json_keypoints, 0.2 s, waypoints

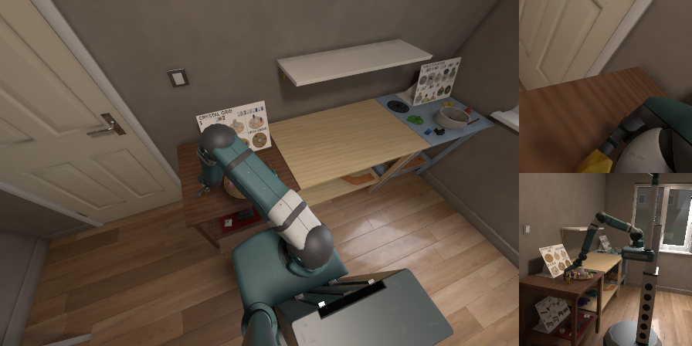R 557 285 799, -4 10 -99, 94 34 0, 20, tips 15 23 125, 15 71 125, 7 43 74. Base. Head -19 56. Camera 7 150 1661, 53 -18 -83, -32 -95 0
{"arm": {"points": [561.5, 273.2, 918.8, 538.3, 278.1, 799.5, 575.8, 291.6, 799.4], "thumb": [15.2, 22.6, 124.6], "index": [15.4, 71.5, 125.1], "middle": [6.7, 43.4, 74.1]}, "base": [0.0, 0.0, 0.000], "head": [-0.328, 0.977]}

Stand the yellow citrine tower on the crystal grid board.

{"arm": {"points": [561.4, 273.2, 915.7, 542.0, 279.5, 796.3, 572.1, 290.4, 796.3], "thumb": [15.2, 28.6, 124.6], "index": [15.4, 67.5, 125.1], "middle": [6.7, 43.5, 74.3]}, "base": [0.0, 0.0, 0.001]}
